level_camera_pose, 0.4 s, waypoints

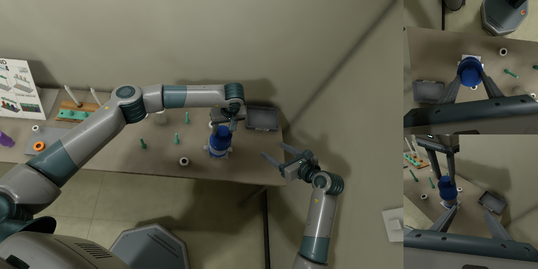R 339 852 356, -35 64 68, 89 0 45, 84. L 142 884 453, 0 100 0, -98 0 -19, 62. Base. Camera 1076, 5 90 44, 100 -6 0
R585713339465564568589500545084 L535721363500600500402500481062 B500500500

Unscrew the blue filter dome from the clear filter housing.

R585713339466564569589500545084 L535721363500600500428500569062 B499500500
